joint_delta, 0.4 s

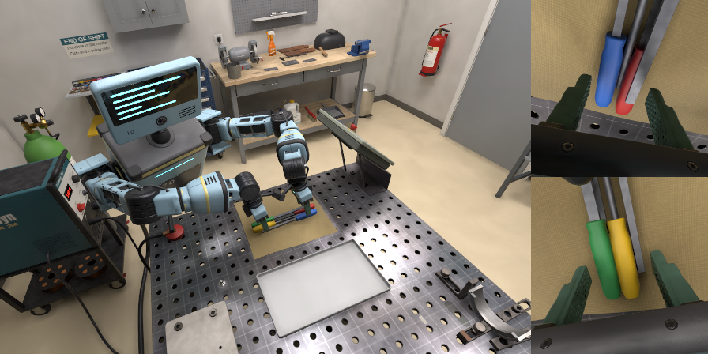R joints 135 -6 -102 67 -69 71 0, 533 132 45, 1 21 -98, 93 -35 -6, 63. L joints 133 41 -100 86 88 -93 -67, 599 294 46, 7 19 -98, -93 36 0, 57. Torso joints 329. Base. Camera 1079 -278 807, -60 49 -63, 68 73 -8

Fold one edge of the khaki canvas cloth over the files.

R518518497456517527453500 L512419498357518495423500 B500500500
